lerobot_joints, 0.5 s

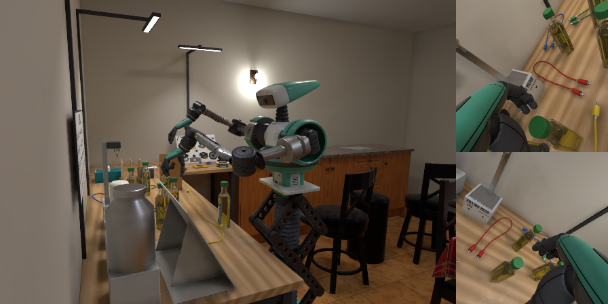R joints 110 89 -82 116 -97 80 -150, 439 -381 357, 1 0 -100, 100 -5 1, 96, tips 15 -12 123, 21 106 124, 4 106 125, -13 107 122, -28 104 102. L joints 78 8 -70 84 50 -77 40, 522 -121 232, 0 -1 -100, -86 51 0, 54, tips 15 -12 124, 24 -81 125, 6 -81 125, -10 -40 66, -21 -39 59. Torso joints 334. Base. Camera 741 1288 547, -32 -93 -15, -94 33 1
{"right_j1.pos": 109.6, "right_j2.pos": 88.7, "right_j3.pos": -81.8, "right_j4.pos": 115.5, "right_j5.pos": -97.2, "right_j6.pos": 80.0, "right_j7.pos": -150.4, "right_grip.pos": 100, "right_thumb_x.pos": 15.0, "right_thumb_y.pos": -12.0, "right_thumb_z.pos": 123.1, "right_index_x.pos": 21.1, "right_index_y.pos": 105.6, "right_index_z.pos": 124.2, "right_middle_x.pos": 3.9, "right_middle_y.pos": 106.3, "right_middle_z.pos": 125.3, "right_ring_x.pos": -12.5, "right_ring_y.pos": 106.7, "right_ring_z.pos": 121.6, "right_little_x.pos": -28.1, "right_little_y.pos": 104.4, "right_little_z.pos": 102.2, "left_j1.pos": 78.2, "left_j2.pos": 8.5, "left_j3.pos": -69.6, "left_j4.pos": 84.2, "left_j5.pos": 50.1, "left_j6.pos": -77.1, "left_j7.pos": 39.7, "left_grip.pos": 56, "left_thumb_x.pos": 15.1, "left_thumb_y.pos": -12.2, "left_thumb_z.pos": 124.5, "left_index_x.pos": 24.0, "left_index_y.pos": -81.3, "left_index_z.pos": 125.4, "left_middle_x.pos": 6.1, "left_middle_y.pos": -81.5, "left_middle_z.pos": 125.3, "left_ring_x.pos": -9.6, "left_ring_y.pos": -40.2, "left_ring_z.pos": 66.1, "left_little_x.pos": -21.1, "left_little_y.pos": -38.9, "left_little_z.pos": 59.3, "t1.pos": 334.1, "forward.pos": 0.0, "left.pos": 0.0, "turn_left.pos": 0.0}

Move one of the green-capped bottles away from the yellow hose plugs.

{"right_j1.pos": 109.6, "right_j2.pos": 88.7, "right_j3.pos": -81.8, "right_j4.pos": 115.5, "right_j5.pos": -97.2, "right_j6.pos": 80.0, "right_j7.pos": -150.4, "right_grip.pos": 100, "right_thumb_x.pos": 14.9, "right_thumb_y.pos": -12.0, "right_thumb_z.pos": 123.1, "right_index_x.pos": 21.1, "right_index_y.pos": 105.6, "right_index_z.pos": 124.2, "right_middle_x.pos": 3.9, "right_middle_y.pos": 106.3, "right_middle_z.pos": 125.3, "right_ring_x.pos": -12.6, "right_ring_y.pos": 106.7, "right_ring_z.pos": 121.6, "right_little_x.pos": -28.2, "right_little_y.pos": 104.3, "right_little_z.pos": 102.2, "left_j1.pos": 74.4, "left_j2.pos": 9.2, "left_j3.pos": -71.6, "left_j4.pos": 84.3, "left_j5.pos": 47.0, "left_j6.pos": -73.6, "left_j7.pos": 40.3, "left_grip.pos": 57, "left_thumb_x.pos": 15.1, "left_thumb_y.pos": -12.1, "left_thumb_z.pos": 124.5, "left_index_x.pos": 24.0, "left_index_y.pos": -81.5, "left_index_z.pos": 125.4, "left_middle_x.pos": 6.1, "left_middle_y.pos": -81.5, "left_middle_z.pos": 125.3, "left_ring_x.pos": -9.6, "left_ring_y.pos": -40.3, "left_ring_z.pos": 65.6, "left_little_x.pos": -21.4, "left_little_y.pos": -39.3, "left_little_z.pos": 58.9, "t1.pos": 334.1, "forward.pos": 0.0, "left.pos": 0.0, "turn_left.pos": 0.0}
